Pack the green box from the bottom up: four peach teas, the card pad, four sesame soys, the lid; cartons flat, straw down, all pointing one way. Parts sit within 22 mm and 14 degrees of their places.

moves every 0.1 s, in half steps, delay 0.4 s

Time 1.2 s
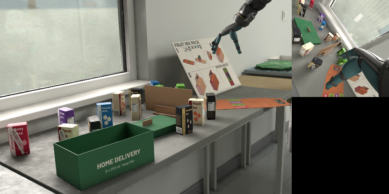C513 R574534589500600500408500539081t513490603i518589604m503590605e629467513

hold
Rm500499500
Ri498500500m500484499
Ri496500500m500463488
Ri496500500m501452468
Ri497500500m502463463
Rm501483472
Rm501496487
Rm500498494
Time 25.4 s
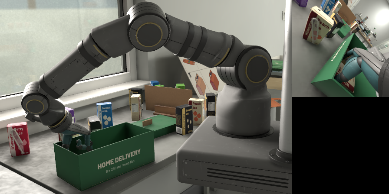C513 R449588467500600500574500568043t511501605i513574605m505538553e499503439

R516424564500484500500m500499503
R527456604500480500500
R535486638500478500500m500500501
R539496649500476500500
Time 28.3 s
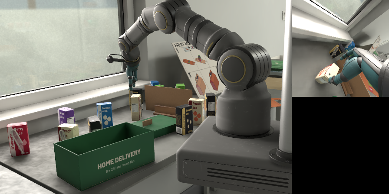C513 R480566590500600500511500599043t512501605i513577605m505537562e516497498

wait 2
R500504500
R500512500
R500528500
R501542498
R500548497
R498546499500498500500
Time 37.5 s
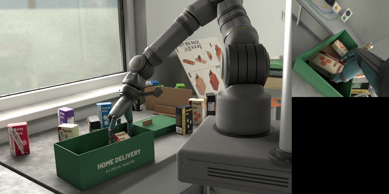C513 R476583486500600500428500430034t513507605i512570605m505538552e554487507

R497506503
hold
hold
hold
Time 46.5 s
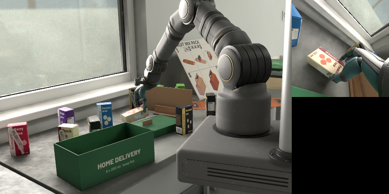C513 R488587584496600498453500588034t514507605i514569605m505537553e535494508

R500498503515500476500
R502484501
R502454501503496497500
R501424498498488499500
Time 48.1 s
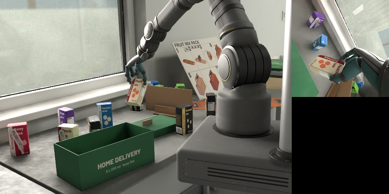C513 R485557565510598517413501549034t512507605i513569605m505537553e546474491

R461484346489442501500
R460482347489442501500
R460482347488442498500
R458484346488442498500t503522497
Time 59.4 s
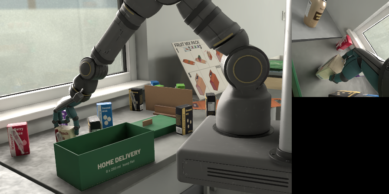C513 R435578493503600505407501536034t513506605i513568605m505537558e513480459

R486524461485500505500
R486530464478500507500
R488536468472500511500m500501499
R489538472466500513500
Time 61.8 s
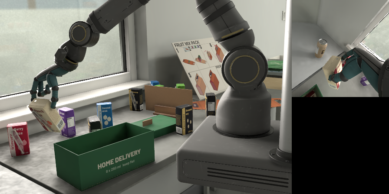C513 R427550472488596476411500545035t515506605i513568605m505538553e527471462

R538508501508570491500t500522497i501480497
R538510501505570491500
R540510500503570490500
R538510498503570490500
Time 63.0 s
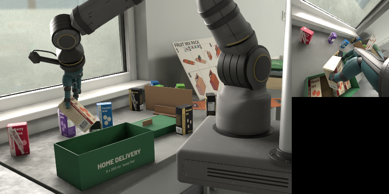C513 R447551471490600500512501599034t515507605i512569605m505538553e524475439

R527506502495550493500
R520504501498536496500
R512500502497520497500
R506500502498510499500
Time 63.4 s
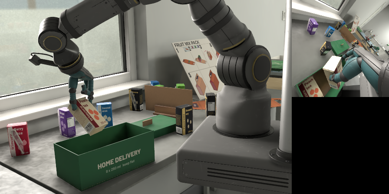C513 R454552472496600502553500585034t513507605i513569605m505538553e518479437

hold
hold
hold
hold
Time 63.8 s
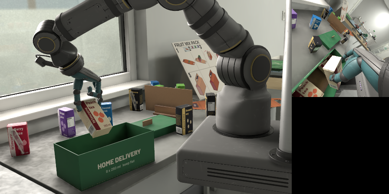C513 R458554471500600501572500569034t513507605i513569605m505538553e515482438

hold
R500498503
hold
hold
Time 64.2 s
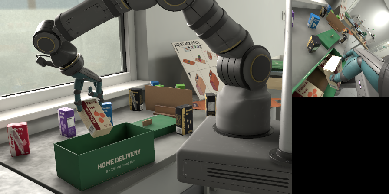C513 R459554472500600500574500568034t513507605i513569605m505538553e514482438

R504504498
R509514492
R508536491
R505556494
R503574500
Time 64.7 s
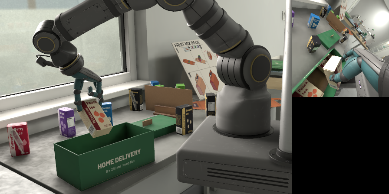C513 R459554472500600500573500568034t513507605i513569605m505538553e514482438

R502580501
R502582501
R500580503
R498568506
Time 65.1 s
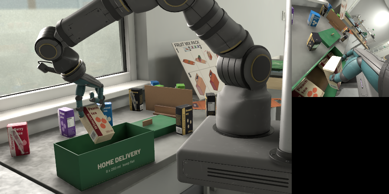C513 R460559470500600500573500568034t513507605i513569605m505538553e514483437

R495554509
R492542509
R492534509
R495526509
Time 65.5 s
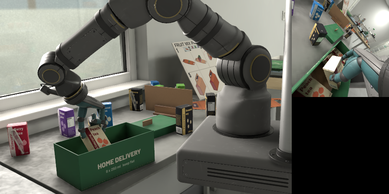C513 R460574470500600500573500568034t513507605i513569605m505538553e509489435

R496516507
hold
R499502502
hold
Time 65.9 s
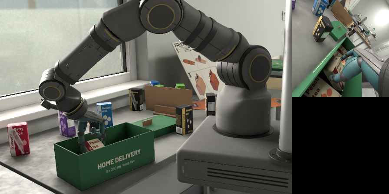C513 R459582471500600500573500568034t513506605i513569605m505538553e505494435

hold
R502500501t500519498i502482498
Rt500512500i501491500m500497508
Rt500500502i502504502m499505533
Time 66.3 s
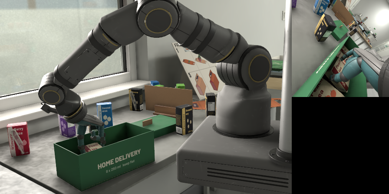C513 R458585472500600500573500568034t513506605i513569605m505538553e504495436

Rt500487500i502513500m498533549
Rt500484499i502515499m499548543
Rt500486497i502512498m499544521
Ri503509498m500524504
Rm500514499
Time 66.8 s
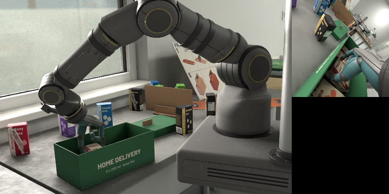C513 R458585472500600500573500568034t513506605i513571606m505534564e504495436

hold
Rt500499500
hold
hold
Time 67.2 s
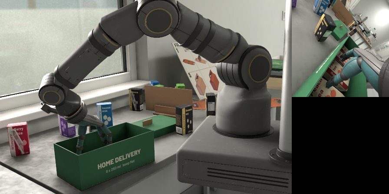C513 R458585472500600500573500568080t513491604i516585605m503582606e504495436

R502488501t500509501i500496501m500496500
R502472501t500512501i500491501m500490500
R500444503t500512501i500488501m500488500
R502422504t500512500i500488500m500488500
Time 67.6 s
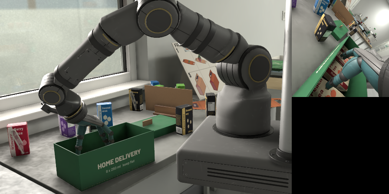C513 R458585472500600500573500568081t513489603i518589604m503590605e504495436

R507410519500498500500t500512500i500489500m500488500
R520414541500496500500t500512500i500489500m500488500
R536438581501494498500t500506500i500489500m500488500
R551468612t500505500i500495500m500495500
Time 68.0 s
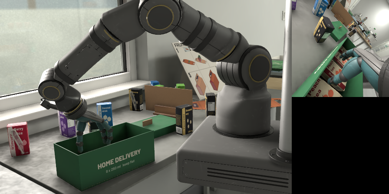C513 R458581472500600500573500568068t513500605i518580606m504581605e506493436

R560488633501494498500t500503500i500496500m500496500
R563494638t500505499i500497499
R565494640500494500500t500501500i500498500
R565494640501494498500t500503500i500497500m500499500
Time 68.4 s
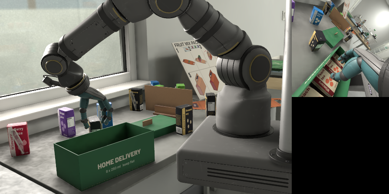C513 R461566478500600500572500569042t513513605i518567606m504567605e512484439

R565494640501494498500t500499500i500501500
R563494638501494498500i500501500
R563494638501494498500
R563494638503494500500
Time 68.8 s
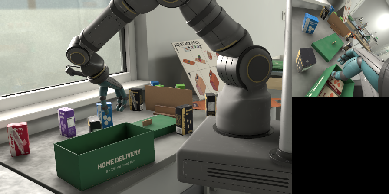C513 R471564502500600500570500572033t513517604i518562605m504563605e514480446

R563494638503494500500
R563496638502494501500
R563496638502494501500
R563496638503494500500
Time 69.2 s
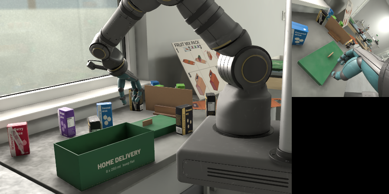C513 R483563526501600500567499574034t513516604i518563605m504563605e514479455

R563494638501494498500
R561494639501494498500
R561494639502494501500
R562494637503494500500
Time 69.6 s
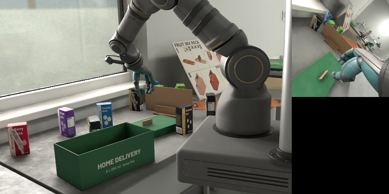C513 R494563551501600501564499576034t513516604i518563605m504563605e513481467

R558494629503494500500
R552496615503494500500
R538498588502496501500
R525498560
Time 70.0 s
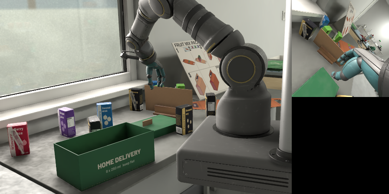C513 R505562575502600501562498579035t513516604i518563605m504563605e513487483

R511498530
R502498513502498501500
R499500502
hold
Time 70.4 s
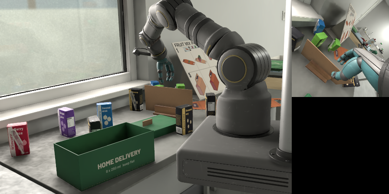C513 R515561596502600502559497580035t513516604i518563605m504563605e518495498

hold
hold
hold
R498498499
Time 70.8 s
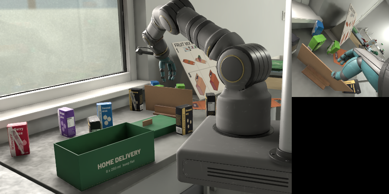C513 R516561600502600502559497581035t513516604i518563605m504563605e520497501

hold
hold
R498500499
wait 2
R500504500t500504500i500495500m500495500
R500512500
R500524500t500504500i500495500m500495500
R498534499500502500500t500504500i500495500m500495500
R498538499i500495500m500495500
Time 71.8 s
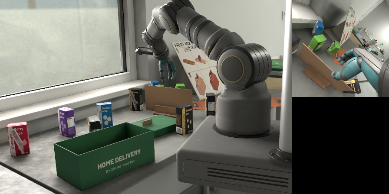C513 R516561600502600503558497581034t513516604i518563605m504563605e520497501

R497538500t500504500i500495500m500495500
R499530502t500504500i500495500m500495500
R500520500t500504500i500495500m500495500
R500510500t500504500i500494500m500495500
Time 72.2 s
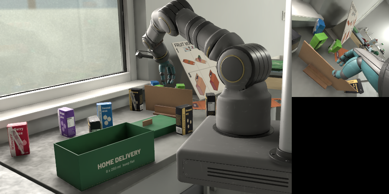C513 R516565600502600503559497581023t513520604i518556605m504556605e519499501

Rt500504500i500494500m500495500
Rt499504500i500494500m500495500
Rt499504500i500494500m500495500
Rt500504500m500495500
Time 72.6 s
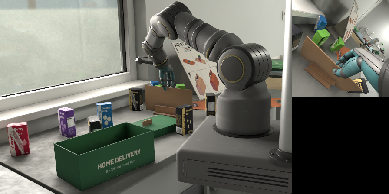C513 R515570600502600503559497581013t513525604i518550606m504550605e518501502

Rt500505500
R500496500t500501500m500499500
R500490500t500505498i499496498m500499498
R500478500t501508497i499493497m500497498
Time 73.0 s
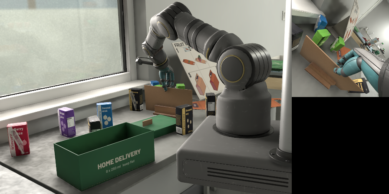C513 R515571600502600503559497581002t513529604i518544606m504544606e518501502

R500458500t501511496i499492497
R500436500
R500410497497496500500m500497498
R497396492496488502500
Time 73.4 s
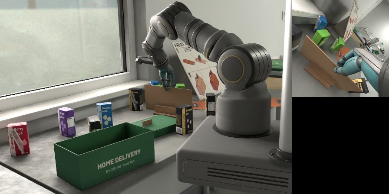C513 R515570600502600503559497581000t512530604i517542605m504543605e518501502

R489396472493476505500
R479412448490468505500
R465440415488462505500
R451468387488462505500
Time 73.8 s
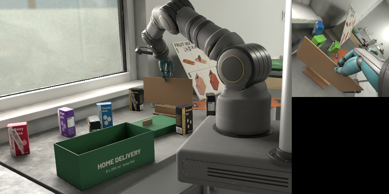C513 R515558599502600502558497581000t512531604i517542605m503542605e520497501

R445488371486462504500
R441494363486462504500
R441496363485460503500
R439498361485460503500
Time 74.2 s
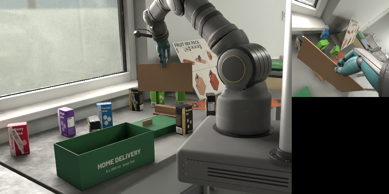C513 R511544589499600497542504591000t512531604i517542605m503543605e524485493

R439498361486460501500
R439498361486462501500
R439498361486462501500
R441498363484462500500
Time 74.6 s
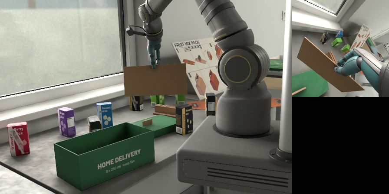C513 R501542565498599489519512598000t512531604i517542605m503543605e531472478

R439498361486460498500
R439496361485460495500
R439496361485462495500
R438496363485462495500
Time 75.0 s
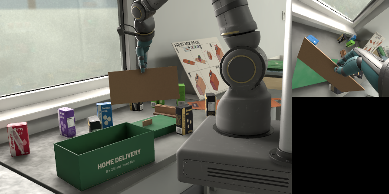C513 R491542540501598481495519598000t512531604i517542605m503543605e541466467

R438498363485462495500
R438498363485460495500
R437498362487460494500
R440500364487462494500
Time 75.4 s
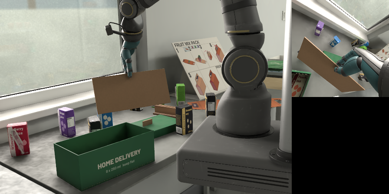C513 R481542515509596474472527592000t512531604i517542605m503543605e547464462

R447508381488464492500
R457518403488468495500
R473530443491474495500
R487534473494484498500
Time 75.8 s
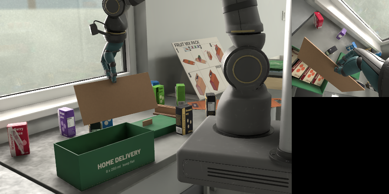C513 R471541491519594470452535581000t512531604i517542605m503543605e548464460

R495526496496492499500
hold
hold
hold
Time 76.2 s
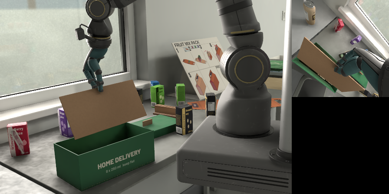C513 R464545474528591469440541568000t512531604i517542605m503543605e542465459

hold
R502500501
hold
R502502504500502503500
R500502506498504506500
